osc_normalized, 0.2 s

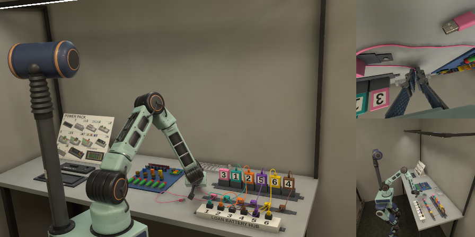R 630 82 876, 67 46 -58, -56 83 0, 5. Base. Camera -632 -895 1644, 73 63 -26, 64 -77 -6

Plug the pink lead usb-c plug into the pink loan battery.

[0.013, 0.004, 0.087, -0.042, -0.015, 0.046, 1.00, 0.000, 0.000, 0.000]
